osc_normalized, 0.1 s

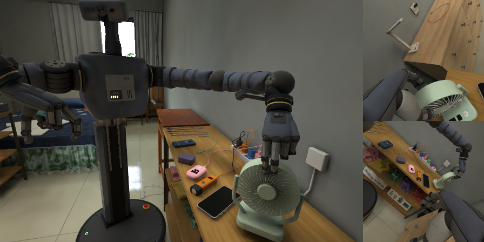R 402 -270 274, 0 0 -100, 29 96 0, 80, tips 15 -1 124, 24 94 125, 6 94 125, -10 40 66, -22 39 59. L 730 164 215, 9 5 -99, -47 88 0, 41, tips 15 -19 124, 24 -74 125, 6 -75 125, -10 -42 56, -22 -42 51. Base. Camera 922 -268 442, -77 58 -28, 60 80 3

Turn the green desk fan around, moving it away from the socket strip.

[0.000, 0.000, 0.000, 0.000, 0.000, 0.000, -0.68, 0.000, 0.000, 0.000, 0.000, 0.000, 0.000, 0.000, 0.000, 0.000, 0.000, 0.000, 0.000, 0.000, 0.000, 0.000, 0.003, 0.003, -0.011, 0.000, 0.000, 0.000, 0.46, 0.000, 0.000, 0.000, 0.000, 0.000, 0.000, 0.000, 0.000, 0.000, 0.000, 0.000, 0.000, 0.000, 0.000, 0.000, 0.000, 0.000, 0.000]
